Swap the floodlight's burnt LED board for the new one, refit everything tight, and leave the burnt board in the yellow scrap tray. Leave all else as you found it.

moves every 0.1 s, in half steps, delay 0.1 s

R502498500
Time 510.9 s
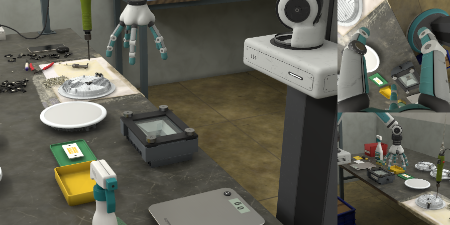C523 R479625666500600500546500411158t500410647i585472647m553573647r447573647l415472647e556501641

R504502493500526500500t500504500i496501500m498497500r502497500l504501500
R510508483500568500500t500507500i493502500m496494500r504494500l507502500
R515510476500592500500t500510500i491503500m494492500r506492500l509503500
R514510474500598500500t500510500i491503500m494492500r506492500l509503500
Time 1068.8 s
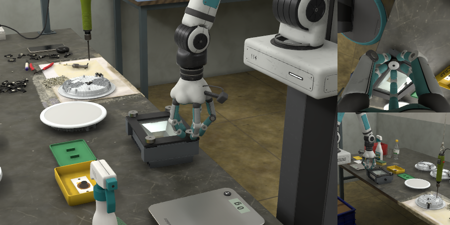C523 R517655585500600500400500497034t500475647i524492646m515520647r485520646l476492647e558502609

R500500502500396500500
R500500502500396500500
R500498502500396500500
R500498502500396500500
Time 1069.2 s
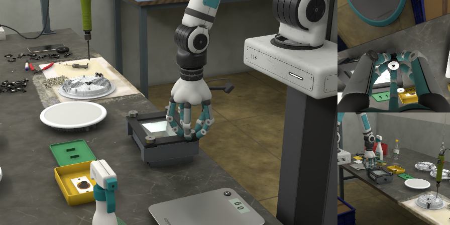C523 R516655585500600500432500427034t500475647i524492646m515520647r485520646l476492647e557502609

R500498502500396500500
R500498502500396500500
R501498504500396500500
R503498503500396500500
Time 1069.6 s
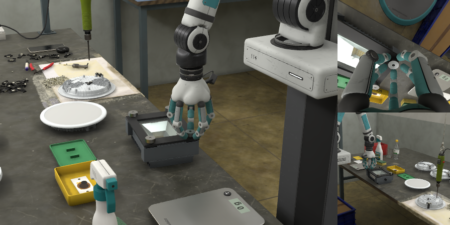C523 R516655585500600500504500400034t500475647i524492646m515520647r485520646l476492647e557502609

R502498501500396500500
R500500502500396500500
R500500502498396500500
R500498502498396500500
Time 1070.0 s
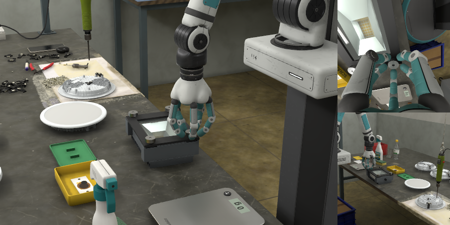C523 R517655585500600500574500433034t500475647i524492646m515520647r485520646l476492647e557502609

R500498502500396500500
R500498502500396500500
R500498502500416500500
R501498504500458500500
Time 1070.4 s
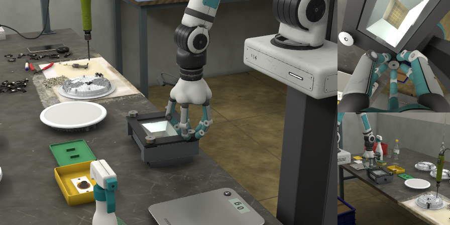C523 R516655585500600500600500496034t500475647i524492646m515520647r485520646l476492647e557502609

hold
hold
Rt500502500i499500500m499499500r501499500l502501500
Rt500505500i496501500m497496500r503497500l505502500
R502498501500502500500t500505500r503496500
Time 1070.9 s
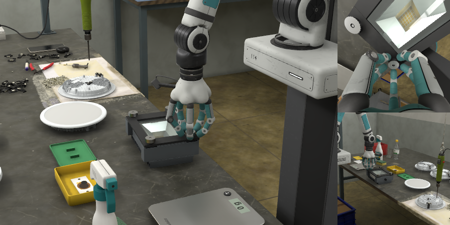C523 R516655585500600500597500524034t500475647i524492646m515520647r485520646l476492647e557502609

R502498501500506500500t500506500i495502500m497496500r503496500l506502500
R500500502500522500500t500505500i495502500m497496500r503496500l505501500
R501500504500542500500t500500499i495502500m497496500r503496500
R503500503500568500500t500504498i497501498m498497498r502497498l504501497
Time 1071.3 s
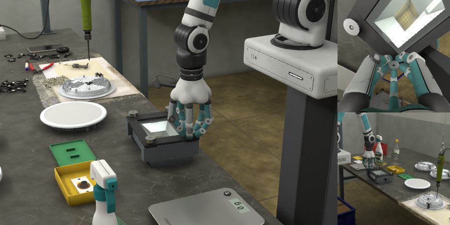C523 R516655585500600500599500516023t500481648i519494647m512516647r489516647l482494647e557502609

R503500503500590500500t500508496i492503495m495493495r504493495l509503494
R501500504500600500500t500512494i488504492m492490492r507490492l514504491
R501498504500602500500r507490493l514504492
R503498503500604500500
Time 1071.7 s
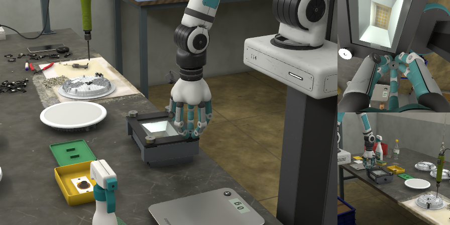C523 R516655585500600500594500465021t500481647i518494646m511515646r489515646l482495646e557502609

R502498501500604500500
R502496501500602500500
R503496503500602500500
R503498503500604500500
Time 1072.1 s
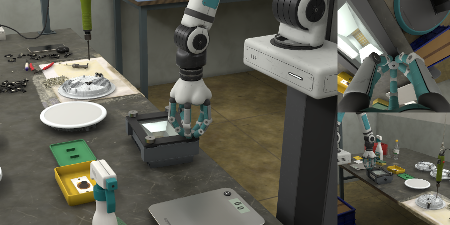C523 R516655585500600500532500405021t500482647i517494646m511514646r489515646l483495646e557502609

R502498501500604500500
R502496501500602500500
R502496501500602500500
R502498501500602500500
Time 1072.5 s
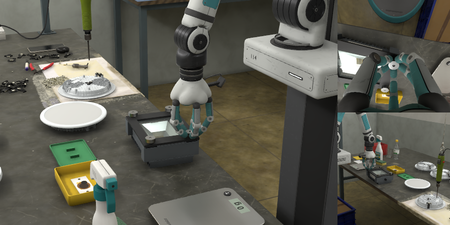C523 R516655585500600500465500406021t500482646i517494645m511515646r489515646l483495646e557502609

R502498501500602500500
R502496501500604500500
R502496501500604500500
R502498501500602500500m491490493r508490493l514502493
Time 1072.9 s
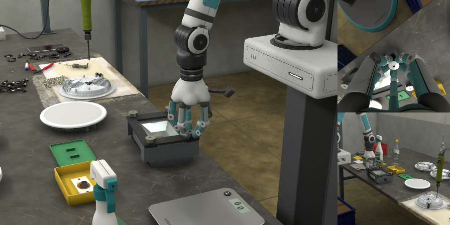C523 R516655585500600500409500458021t500482646i517495645m511515646r489515646l483495646e557502609

R502498501498602500500
R502496501498602500500
R500496502500602500500
R500498502500602500500
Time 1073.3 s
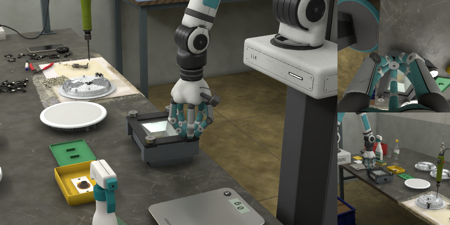C523 R517655585500600500409500542021t500482646i518495646m511515646r489515646l483495646e557502609

R502496501500604500500
R500496502500604500500
R500498502500602500500
R500496502500602500500
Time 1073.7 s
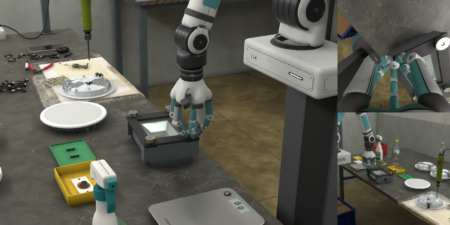C523 R517655585500600500466500594021t500482646i518495646m511515646r490515645l483495646e557502609

R500496502500604500500i488502494r507490494
R500498502500602500500
R503498503500572500500
R503496503500530500500
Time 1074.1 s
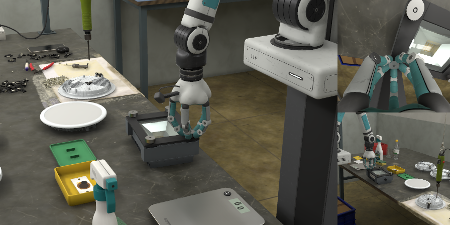C523 R516655585500600500541500591021t500482646i518494646m511515646r490515645l483495646e557502609

hold
hold
Rt500507497i492502496m494493496r504494496l508502496
R500498502500496500500t500502499i498500499m498498499r501498499l502501499
R500498502500486500500t500499500i501500500m500501500r500501500l499500500
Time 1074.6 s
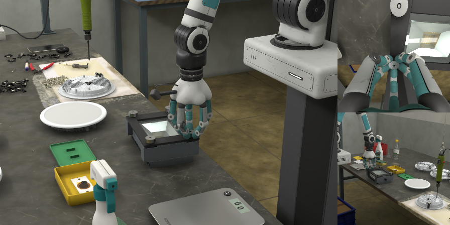C523 R517655585500600500553500585021t500482647i518494646m511515646r490515645l483495646e557502609

R500498502500470500500m500501500r500501500
R500498502500440500500t500499500m501501500r500501500
R500498502500412500500i501499500r500501500l499500500
R503498503498398500500t500496499i503498499m503503499r498503499l497499499
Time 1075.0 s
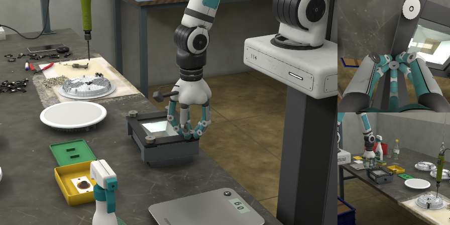C523 R516655585500600500538500593024t500480647i520494646m512517646r489516646l482494647e557502609

R503498503498396500500i504498499m503503499l496499499
R500498502500396500500t500497500i503499500m502502500r498502500
R498498500500396500500l497499501
R500498502500396500500t500499501m500501501r499501501
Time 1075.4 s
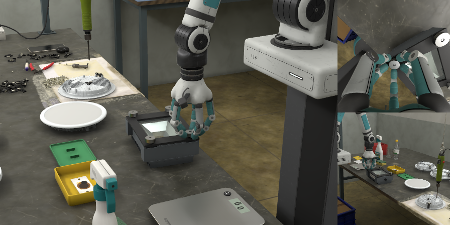C523 R517655585500600500464500593030t500477646i522493645m514519646r487519645l479493646e557502609

R501498504500396500500t500499500i500500501r499501501
R500498502500396500500
R500500502500396500500l499500500
R500500502500396500500
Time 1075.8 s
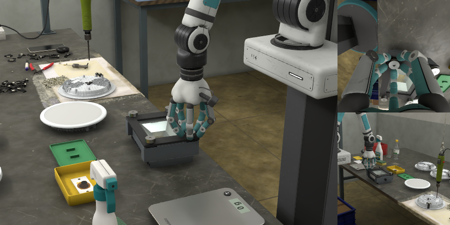C523 R517655585500600500408500540033t500475647i524492646m515520647r486520646l477492647e557502609

R500498502500396498500
R500498502500396498500
R502498501498396500500
R502498501498396500500
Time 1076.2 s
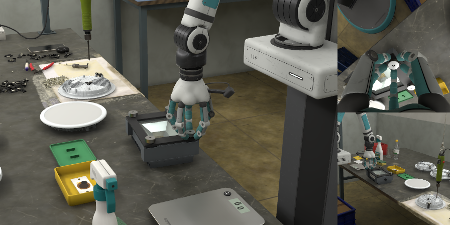C523 R516655585500600500411501453034t500475647i524492647m515520647r486520646l476492647e557502609

R501498504500396500500
R499498504500396500500
R500500502500396500500
R500500502500396500500
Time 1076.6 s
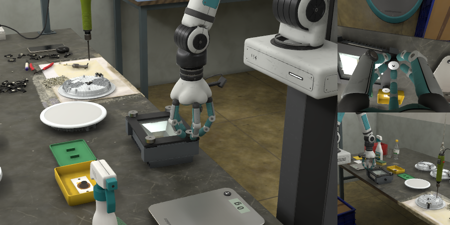C523 R517655585500600500471500404034t500475647i524492647m515520647r486520646l476492647e557502609

R500498502500396500500
R500498502500396500500
R502498501498396500500
R502498501498396500500
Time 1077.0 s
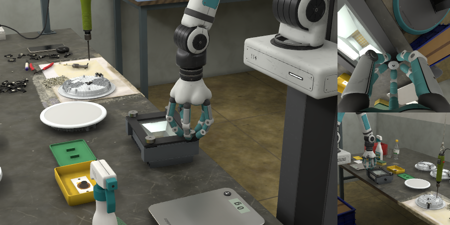C523 R516655585500600500548500412034t500475647i524492647m515520647r486520646l476492647e557502609

R500498502500396500500
R500498502500396500500
R500498502500396500500
R501498504498396500500
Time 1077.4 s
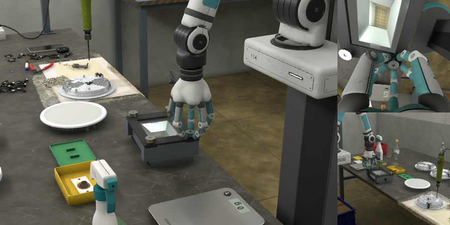C523 R517655585500600500596500472034t500475647i524492647m515520647r486520646l476492647e557502609

R501500504498426500500
R500500502500470500500
R500498502
hold
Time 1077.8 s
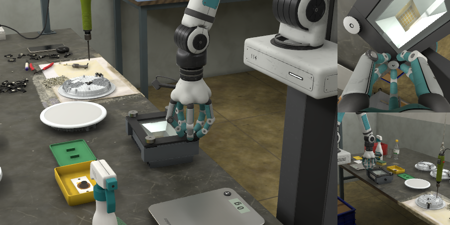C523 R517655585500600500597500524034t500475647i524492647m515520647r486520646l476492647e557502609

Ri499500500m500499500l501500500
Rt500504500i496501500m498496500r502497500l504501500
Rt500505500i495502500m497496500r502496500l505501500
R502498501500502500500t500505500i495502500m497496500r503496500l505502500
R502498501500504500500t500505500i495502500m497496500r503496500l505502500
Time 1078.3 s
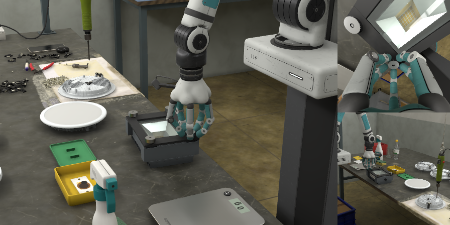C523 R516655585500600500597500524028t500478647i521493647m513518647r487518647l479493647e557502609

R500500502500516500500t500501500i499500500m497496500r503496500l505502500
R500500502500534500500t500503498i494502497m497496497r502497498l505501497
R500500502500560500500t500507496i489504494m494492494r505493495l510502494
R500500502500586500500t500509495i486505492m492490492r506491493l513503492
